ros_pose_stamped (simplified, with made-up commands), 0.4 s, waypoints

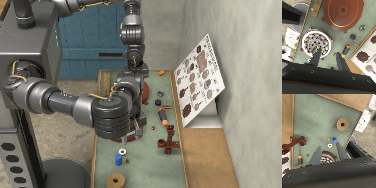R 435 -254 209, 0 0 -100, -86 -50 0, 46. L 458 43 203, 0 0 -100, 96 27 0, 47. Base. Camera 405 -1148 1294, 5 73 -69, 100 -4 4
right_pose: {position: {x: 0.4349, y: -0.2541, z: 0.2091}, orientation: {x: -0.867, y: 0.498, z: 0.002, w: 0.001}}
right_gripper: {position: 0.0463}
left_pose: {position: {x: 0.4579, y: 0.0432, z: 0.2031}, orientation: {x: 0.605, y: 0.796, z: 0.000, w: 0.001}}
left_gripper: {position: 0.0470}
base: {forward: 0.0000, left: 0.0000, turn_left: 0.000}

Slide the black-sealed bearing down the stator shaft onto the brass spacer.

right_pose: {position: {x: 0.4351, y: -0.2538, z: 0.2091}, orientation: {x: -0.867, y: 0.498, z: 0.002, w: 0.001}}
left_pose: {position: {x: 0.5610, y: 0.1618, z: 0.1524}, orientation: {x: 0.605, y: 0.796, z: 0.000, w: 0.001}}
